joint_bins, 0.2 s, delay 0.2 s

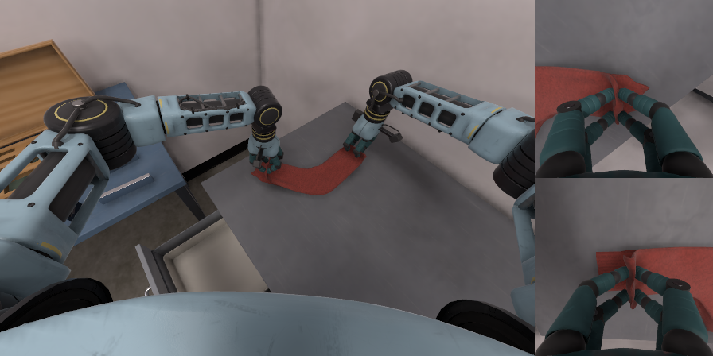R joints 82 38 -97 66 -91 76 75, 574 -265 257, -1 0 -100, -70 72 1, 0, tips 18 1 129, 19 17 129, -19 19 130, -19 3 129. L joints 81 16 -97 79 83 -79 -36, 495 30 256, 0 0 -100, 17 99 0, 0, tips 19 -1 129, 19 -17 129, -19 -18 130, -19 -2 130. Torso joints 720. Base. Head 3 58. Camera 123 2 786, 52 3 -85, 5 -100 0

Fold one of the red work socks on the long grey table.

128 128 128 128 128 128 128 0 128 128 128 128 128 128 128 128 128 128 128 128 128 128 128 128 128 128 128 0 128 128 128 128 128 128 128 128 128 128 128 128 128 128 128 128 128 128
